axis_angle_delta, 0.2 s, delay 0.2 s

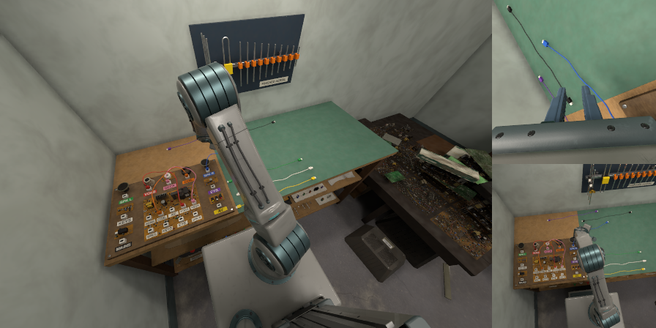R 628 -7 135, 45 -41 -79, -67 43 -60, 23. Base. Camera -6 122 745, 58 -23 -78, -37 -93 0

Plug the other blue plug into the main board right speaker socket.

position: 3.4 -4.2 -0.2; rotation: -0.70 0.46 0.54 18.5
base: 0.0 0.0 0.0
